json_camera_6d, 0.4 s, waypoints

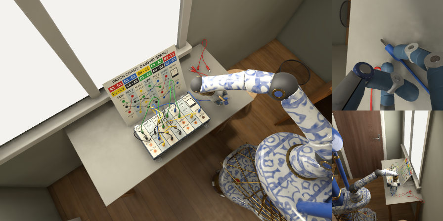R 313 -73 1067, 67 16 72, -72 37 59, 26, tips 0 28 102, 15 9 147, -15 8 146. Base. Camera 995, 1 -37 -93
{"arm": {"position": [0.313, -0.073, 1.067], "rotation": [0.172, 0.915, -0.365, -0.719, 0.370, 0.588], "gripper": 0.026, "thumb": [0.000, 0.028, 0.102], "index": [0.015, 0.009, 0.147], "middle": [-0.015, 0.008, 0.146]}, "base": [0.000, 0.000, 0.000]}

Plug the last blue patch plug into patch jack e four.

{"arm": {"position": [0.320, -0.063, 1.092], "rotation": [0.158, 0.917, -0.366, -0.721, 0.361, 0.592], "gripper": 0.026, "thumb": [0.000, 0.028, 0.102], "index": [0.015, 0.009, 0.146], "middle": [-0.015, 0.009, 0.146]}, "base": [0.000, 0.000, 0.000]}
